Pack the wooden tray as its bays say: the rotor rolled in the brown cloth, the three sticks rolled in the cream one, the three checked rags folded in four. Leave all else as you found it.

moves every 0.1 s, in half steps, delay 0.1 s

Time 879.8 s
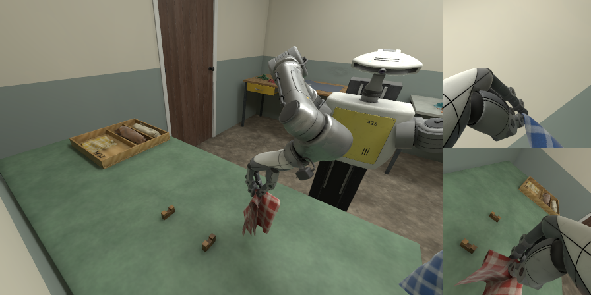C530 R530592357498600503419497559000t519550632i525562636m506559634r489555632e555520425 L616541298440564452550577540000t519448631i527439636m506449632r489447631e744555335

Rt502522489 Lt502479489
Rt502522489 Lt502479489
Rt502522489 Lt502479489
Rt502522489 Lt502479489
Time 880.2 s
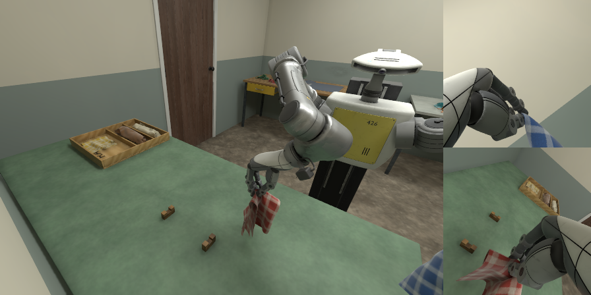C530 R530592357498600503419497559000t519550632i525562636m506559634r489555632e555520425 L616541298440564452550577540000t519448631i527439636m506449632r489447631e744555335

Rt502522489 Lt502479489
Rt502522489 Lt502479489
Rt502522489 Lt502479489
Rt502522489 Lt502479489
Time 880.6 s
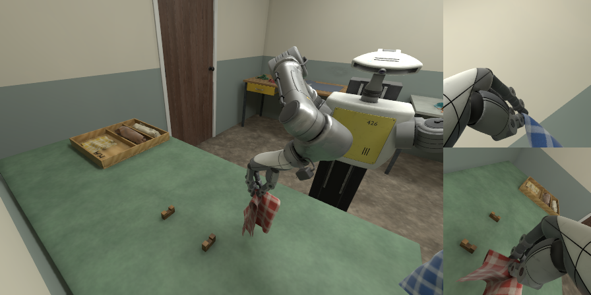C530 R530592357498600503419497559000t519550632i525562636m506559634r489555632e555520425 L616541298440564452550577540000t519448631i527439636m506449632r489447631e744555335

Rt502522489 Lt502479489
Rt502522489 Lt502479489
Rt502522489 Lt502479489
Rt502522489 Lt502479489
Rt502522489 Lt502479489 B500497500
Rt502522489 Lt502479489 B500492500
Rt502522489 Lt502479489 B500486500
Rt502522489 Lt502479489 B500480500
